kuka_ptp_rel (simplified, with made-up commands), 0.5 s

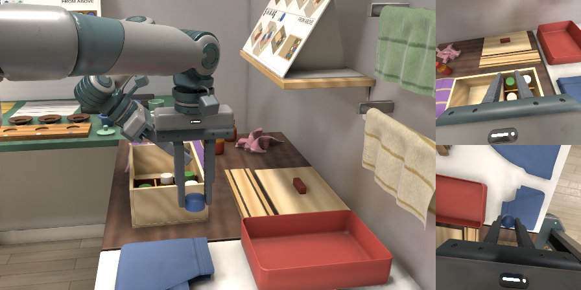R joints 122 60 -125 103 -76 81 -52, 571 -420 164, 0 0 -100, -100 1 0, 36. L joints 94 -5 -102 110 46 -99 116, 586 -141 135, 75 0 -66, 0 -100 -1, 36. Torso joints 626. Base. Camera 476 -1122 532, 18 92 -35, 98 -19 0

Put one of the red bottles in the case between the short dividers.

R: PTP_REL {A1 -0.18, A2 0.06, A3 -0.07, A4 0.08, A5 -0.16, A6 -0.22, A7 0.03}
R: GRIP(30.3)
L: PTP_REL {A1 1.51, A2 12.90, A3 2.03, A4 3.03, A5 7.92, A6 11.18, A7 -16.48}
L: GRIP(38.8)
SET_torso({t1 2.2})
